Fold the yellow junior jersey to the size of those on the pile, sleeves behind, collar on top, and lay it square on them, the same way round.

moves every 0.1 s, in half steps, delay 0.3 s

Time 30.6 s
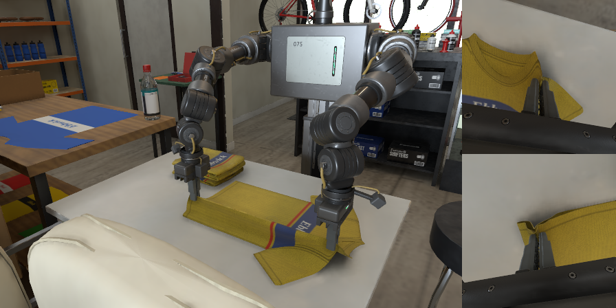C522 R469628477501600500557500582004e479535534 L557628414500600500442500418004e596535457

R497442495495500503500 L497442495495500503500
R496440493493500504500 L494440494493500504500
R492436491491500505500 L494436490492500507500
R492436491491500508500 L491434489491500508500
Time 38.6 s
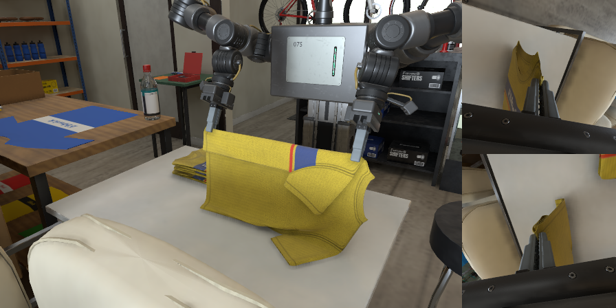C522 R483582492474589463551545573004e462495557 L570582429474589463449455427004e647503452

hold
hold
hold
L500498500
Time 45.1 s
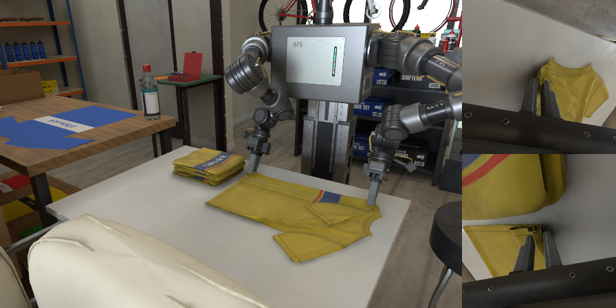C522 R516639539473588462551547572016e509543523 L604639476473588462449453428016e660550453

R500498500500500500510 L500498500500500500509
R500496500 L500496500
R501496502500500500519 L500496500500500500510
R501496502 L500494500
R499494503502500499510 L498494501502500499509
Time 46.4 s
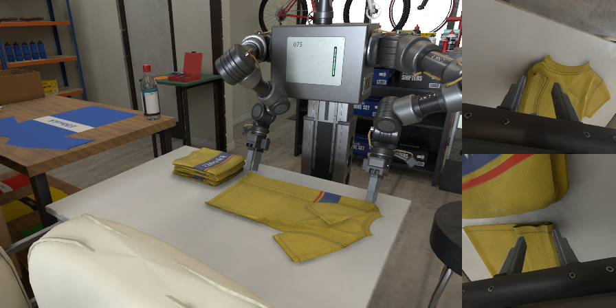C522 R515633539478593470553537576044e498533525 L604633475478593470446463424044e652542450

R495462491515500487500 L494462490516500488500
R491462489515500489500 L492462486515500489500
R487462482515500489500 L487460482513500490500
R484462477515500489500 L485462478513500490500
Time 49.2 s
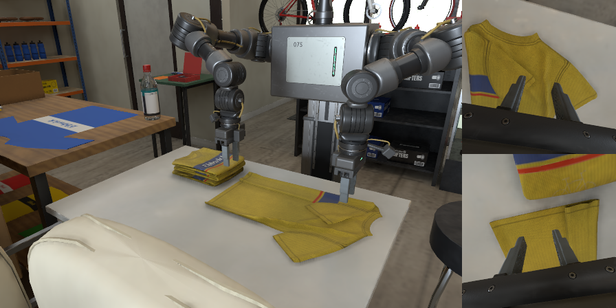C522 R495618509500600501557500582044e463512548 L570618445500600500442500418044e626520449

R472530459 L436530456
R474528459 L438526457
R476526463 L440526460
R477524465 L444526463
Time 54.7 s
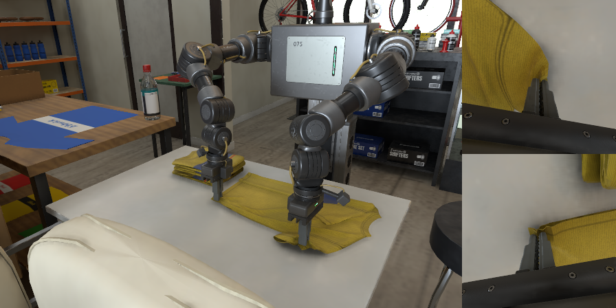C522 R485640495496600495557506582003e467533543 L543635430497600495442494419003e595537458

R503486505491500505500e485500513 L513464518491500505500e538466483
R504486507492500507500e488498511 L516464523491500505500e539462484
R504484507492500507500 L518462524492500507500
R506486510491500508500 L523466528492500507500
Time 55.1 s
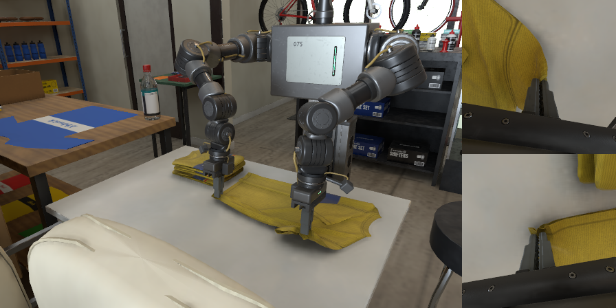C522 R486638496493599490557512581003e464532545 L545629432493599490443488419003e603531454

R508486509490500506500 L522468531491500508500
R509490511490500506500 L524474534490500506500
R507490512490500506500 L526476538491500505500
R507492512491500508500 L528478541492500507500
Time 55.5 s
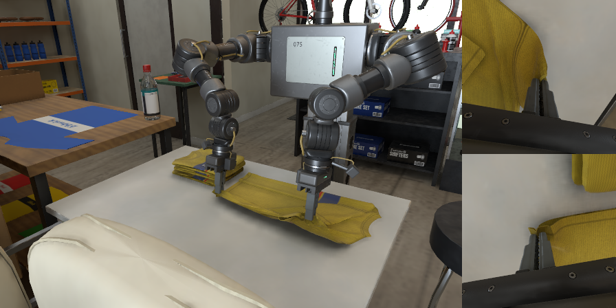C522 R487634497488598483556521580003e463531547 L549621438488598483444479420003e612525451

R508492514491500508500 L529478543491500508500
R511494515491500508500 L533484546491500508500
R511494515491500508500 L535490545490500506500e521490497
R508498514489500509500 L533496546490500506500e515492498
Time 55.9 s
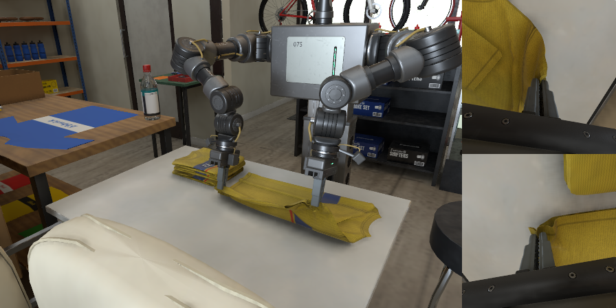C522 R488633499484596477555528579003e462530548 L554617445484596478445472421003e619522450

R508500514489500509500 L531502547488500507500e504496500
R509502516489500509500 L531506547489500509500
R510500513490500506500 L532510544491500508500
R510502513490500506500 L530514540491500508500
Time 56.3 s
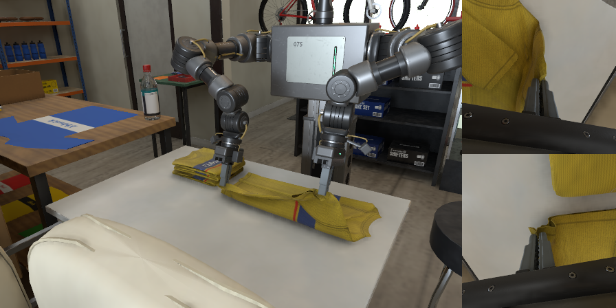C522 R490632502479593470553536576003e462530547 L561615454479593470446464424003e622521450

R509504511491500508500 L527516540490500506500
R507506512491500508500 L525518536491500505500
R506506510491500505500 L524520534491500505500
R506506510493500504500 L522524531491500505500
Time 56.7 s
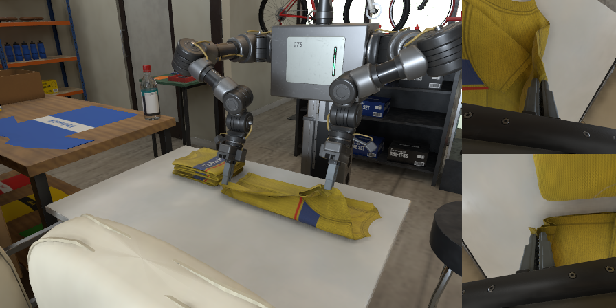C522 R492632505474589463551545573003e464532546 L568618464473589463449454427003e620523450

R507508508493500504500 L520528528493500504500
R507510508494500506500 L516530523495500503500
R504510507 L514532520497500502500e454520512
R503508505 L512530516
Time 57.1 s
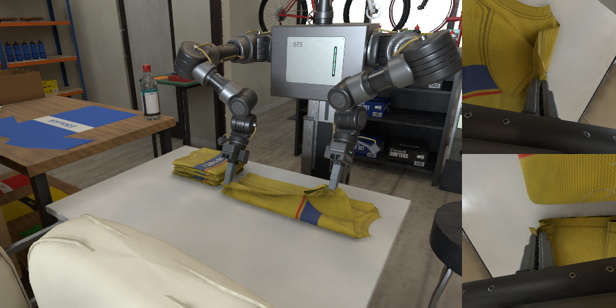C522 R494634507471586458550551570003e466535544 L572622470470586458450449430003e613529451

R502508503 L510528513
R502508503e493522508 L508528509
R502508503e491526512 L507526508
R501508502 L506526506
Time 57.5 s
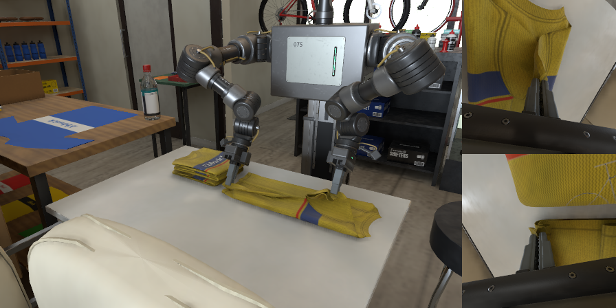C522 R494635508470585457549553570003e467537543 L575628474470585457451447430003e606534453

R500508500 L503524505
R501508502 L504522502498500501500
R501506502 L503518501
L501512502
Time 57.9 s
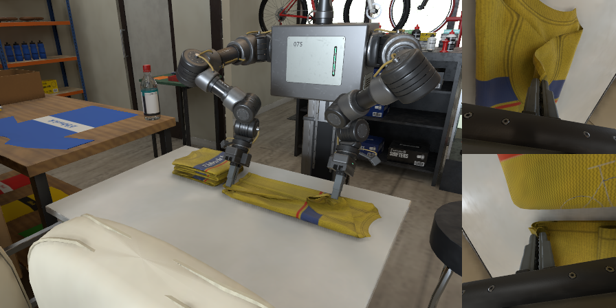C522 R495637509470585457549553570003e466541544 L576634475470585457451448430003e607539453

hold
hold
hold
hold
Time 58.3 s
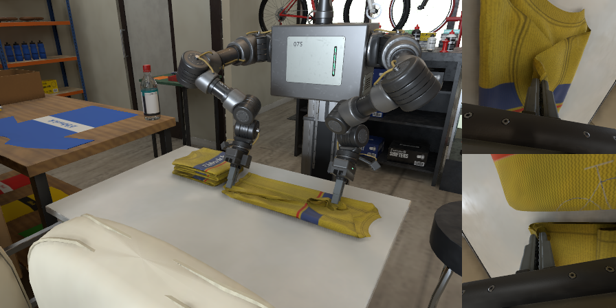C522 R495638509470585457549553570003e466541545 L576636475469585457451447431003e607542454

R501500502498500501510 L501500502500500500510
R502500503498500501512 L502500503500500500513
R504498507 L503498505
R504498507500500500510 L504498507500500500518
R504496507 L507496508
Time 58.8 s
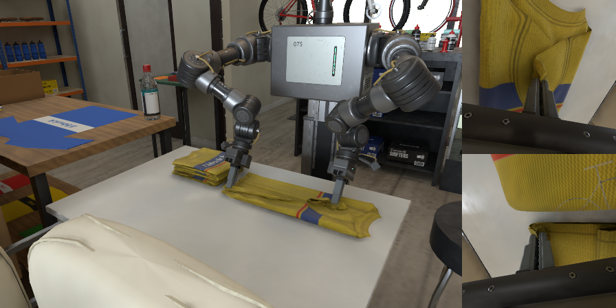C522 R495638509469585457548553569015e466542544 L576636475469585457451447431014e607542454

R505496509500500500513 L507496508500500500513
R508494509 L505494509e464488514
R508494509500500500506 L506494510500500500507e454482517
R507490508 L505490509e452476521
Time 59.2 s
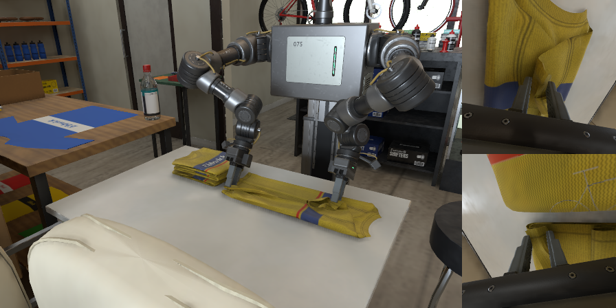C522 R496637511469585457548553569038e467542544 L577636477469585457451447431038e604542455

R504490507 L506488506e460476518
R503488505502500499500 L505488504501500497500e475478509
R503486505503500498500 L505488504502500496500e499484498
R504484502505500497500 L502486503505500497500e519480489
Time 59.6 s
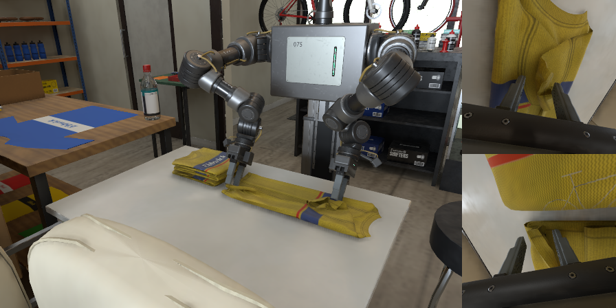C522 R497636512469585456548553569044e468540542 L578634478469585457451447431045e595538458

R504486502506500494500 L502486503507500496500e529478486
R501486502506500494500 L502486503507500496500e531480487
R501488502507500496500 L501486502504500495500e524486489
R501492502 L501492502503500498500e518490492
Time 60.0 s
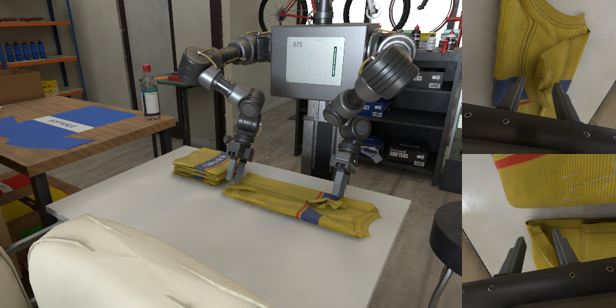C522 R498633513472587460550549571044e467537543 L579631479472587460450451429045e597534457

L501498502502500499500e505496497
hold
hold
hold
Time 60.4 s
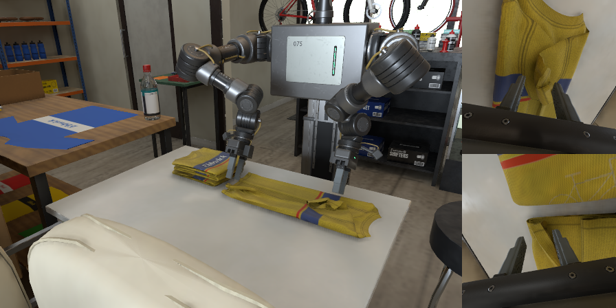C522 R498631513473588462551547572044e466535544 L579630480473588462449453428045e600532455

R495498496502500499496 L493498492502500499496
R493494488502500496491 L484496484503500498491
R490492483502500496500 L480494477503500498500
R490492483503500498490 L478494478503500498494
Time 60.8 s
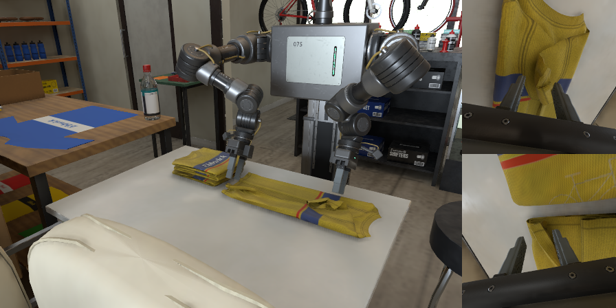C522 R497631513473589462551546573044e466535544 L578629479473589462449454428037e602531455

R488494484503500498500 L476494479505500497500
R488494484505500497494 L475494477505500497495
R488496484504500495500 L476496474505500497500
R487496482504500495494 L477498476503500498494
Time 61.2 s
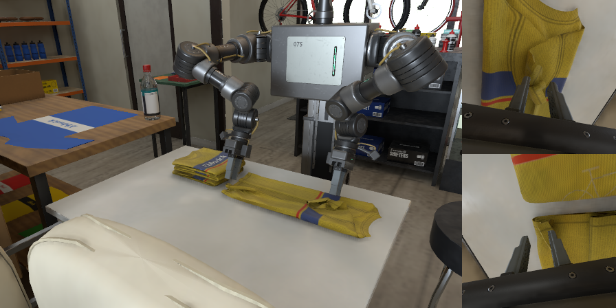C522 R495630509475590464552544574031e463533546 L574628475475590464448457426030e610529452

R488498484 L477498476503500498500
R491498484503500498495 L478498478503500498495
R492500486505500497500 L481498479505500497500
R492500486505500497495 L482500480503500498495
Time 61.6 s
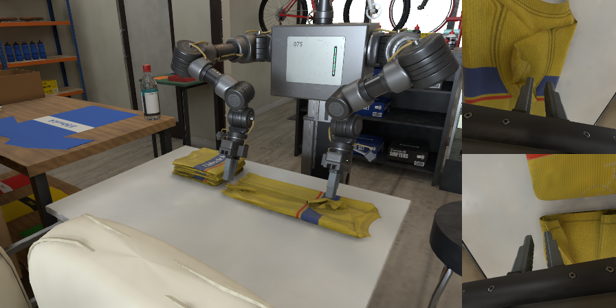C522 R493629506477592467553540575014e461532548 L569628469477592467447460425014e614528451

R492504491 L485506481503500498500
R493510492502500499500 L487512482503500498500
R493520492503500498500 L487522482503500498500
R493526492503500498492 L487528485503500498492
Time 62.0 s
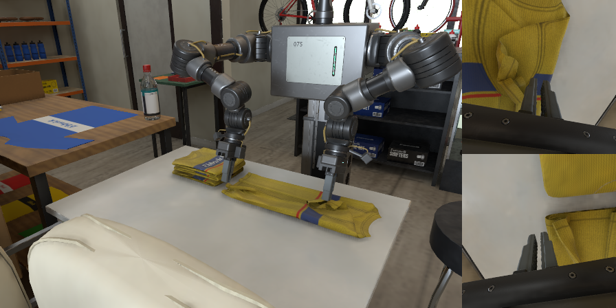C522 R491630503479593470553537576008e460532549 L565628465479593470447463424008e616528450

R495528496 L490532487
R496526498502500499500e503514498 L492528491502500499500e496516500
R500520500e502508496 L497520499
R505512504 L501512506
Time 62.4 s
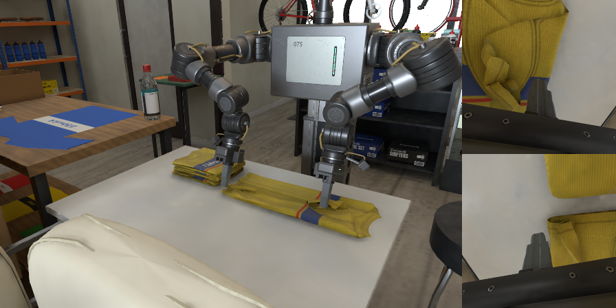C522 R490635502480594472554535577000e460536549 L563634462480594472446466423000e617532450

R511508515 L509506520
R517504522 L516504532
R521504529 L519502542
R522502531 L521502545
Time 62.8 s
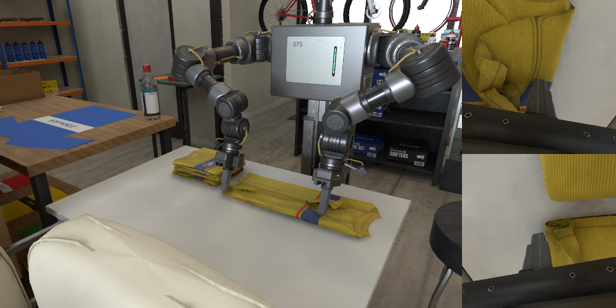C522 R491637503480594472554534577000e461537549 L563636463480594472446466423000e615534451

R521502529 L519502542
R519502526 L519502537
R518502524 L518502536
R518502527 L519502537
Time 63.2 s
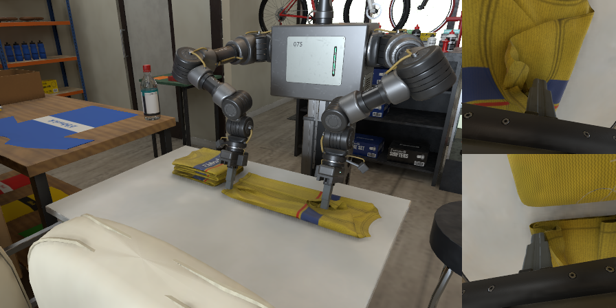C522 R495638509480594472554535577000e462539548 L567637472480594472446466423000e613536451

R518502527 L517502538
R517502525 L516500537
R516502523 L515500535
R516502523e508500491 L515500530
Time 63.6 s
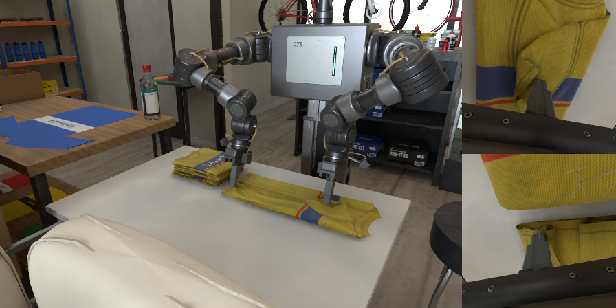C522 R499638514480594472554534577000e463540547 L571637479480594472446466423000e609537452

R514502520e508500491 L513502527
R512502516e507500492 L511500524
R510502513 L509500520
R508500509 L506500515
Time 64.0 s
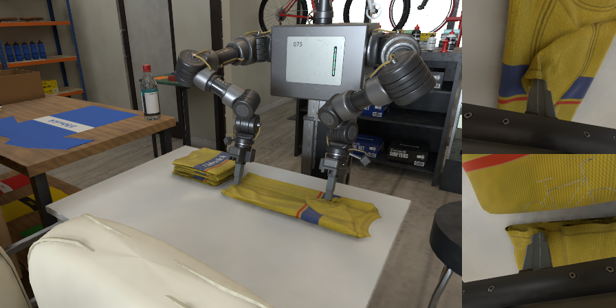C522 R502638518480594472554534577000e464540546 L574637485480594472446466423000e603539455

R507496508 L506498510
R506492506502500499500 L504494507501500497500
R503488505503500498500 L503490505
R503486505 L501486506503500498500
